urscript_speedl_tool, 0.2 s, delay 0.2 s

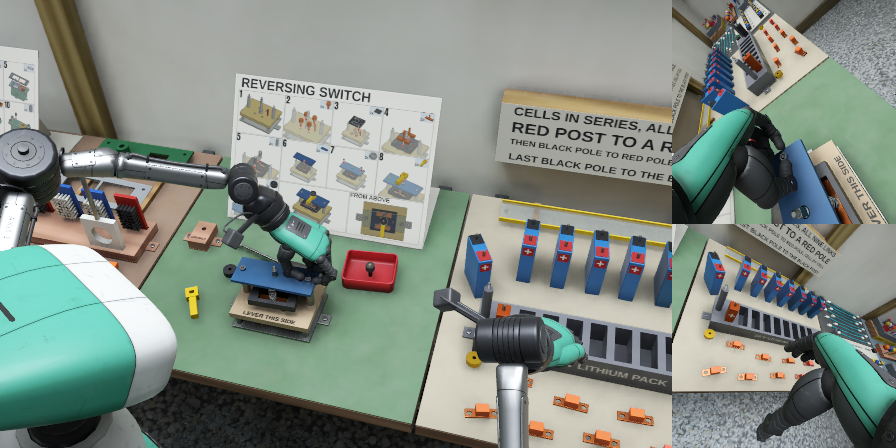R 218 857 585, 0 100 0, 68 0 73, 96, tips 15 -12 123, 21 106 124, 4 106 125, -13 107 122, -28 104 102. L -97 978 877, 0 100 0, -96 0 29, 6, tips 17 -32 106, 18 -62 108, 6 -44 73, -10 -41 62, -21 -38 58. Base. Camera 1926, -4 69 72, 100 5 0

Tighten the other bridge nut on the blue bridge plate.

speedl(in_tool([0.000, 0.000, 0.000, 0.00, 0.00, 0.00]), a=5) # right
rq_move(0) # right
set_thumb([0.000, 0.000, 0.000]) # right
set_index([0.000, 0.000, 0.000]) # right
set_middle([0.000, 0.000, 0.000]) # right
set_ring([0.000, 0.000, 0.000]) # right
set_little([0.000, 0.000, 0.000]) # right
speedl(in_tool([0.003, 0.007, 0.005, 0.00, 0.00, -1.12]), a=5) # left
rq_move(238) # left
set_thumb([0.000, 0.000, 0.000]) # left
set_index([0.000, 0.000, 0.000]) # left
set_middle([0.000, 0.000, 0.000]) # left
set_ring([0.000, 0.003, 0.005]) # left
set_little([0.000, 0.000, 0.000]) # left
set_base([0.000, 0.000, 0.00])
